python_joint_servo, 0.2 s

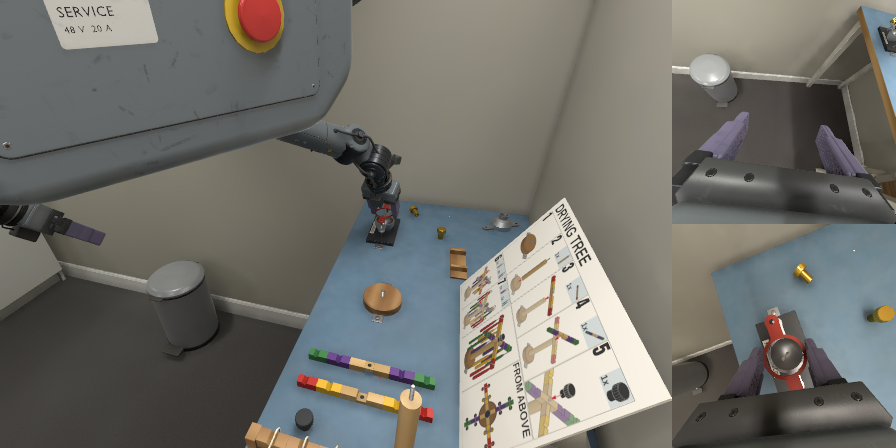R joints 53 -10 119 101 24 -46 96, 227 -600 75, 16 -42 -89, -94 -35 0, 57. L joints 36 33 -48 84 -61 -11 -138, 508 84 180, 13 -62 -77, -94 -33 11, 94. Torso joints 682. Camera -340 95 587, 64 -56 -53, -67 -74 -3
right.servo_j([0.922, -0.171, 2.072, 1.757, 0.419, -0.797, 1.683])
right.gripper.move(0.057)
left.servo_j([0.627, 0.584, -0.845, 1.466, -1.071, -0.194, -2.413])
left.gripper.move(0.094)
torso.move(0.682)

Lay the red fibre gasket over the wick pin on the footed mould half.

right.servo_j([0.917, -0.158, 2.066, 1.739, 0.445, -0.795, 1.676])
right.gripper.move(0.050)
